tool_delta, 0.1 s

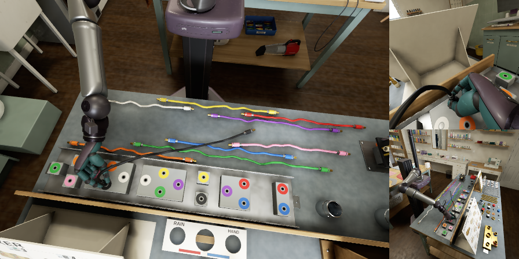R -287 582 82, 44 66 -61, -81 0 -58, 2, tips 15 35 124, 17 58 125, 7 46 62, -11 43 55, -22 42 50. Base. Camera 1506, 1 91 42, 100 -1 0

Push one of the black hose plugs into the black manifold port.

R493499505500500500498t506538480i507465480m500500500r500500500l500500500 B500500500
